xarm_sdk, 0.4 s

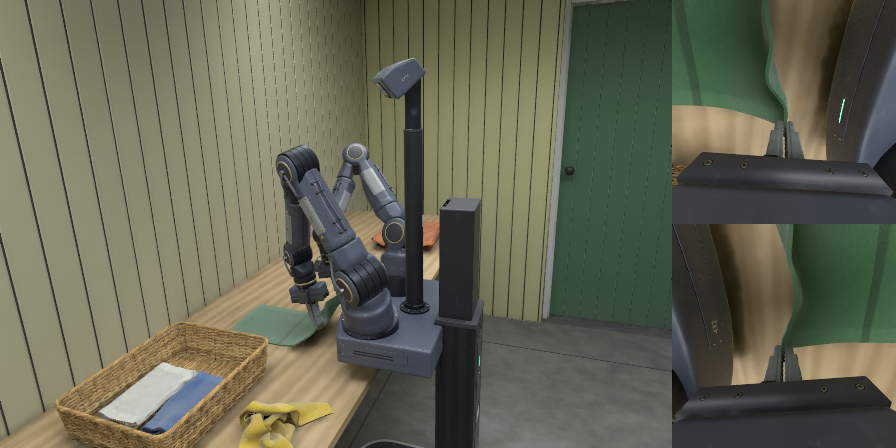R 266 -122 908, -20 0 -98, 98 0 -20, 3. L 258 90 912, -21 -1 -98, -98 0 21, 3. Base. Camera -362 1303 1612, 39 -88 -28, -92 -39 -5
right.set_servo_cartesian([265.7, -122.2, 907.6, -168.2, 0.0, 90.3])
right.set_gripper_position(21)
left.set_servo_cartesian([258.1, 89.9, 912.3, 168.1, -0.3, -89.7])
left.set_gripper_position(22)
base.move(0.0, 0.0, 0.0)

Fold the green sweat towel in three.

right.set_servo_cartesian([287.6, -124.6, 915.5, -171.2, -0.3, 89.7])
right.set_gripper_position(3)
left.set_servo_cartesian([283.2, 88.5, 921.1, 170.8, 0.1, -90.2])
left.set_gripper_position(4)
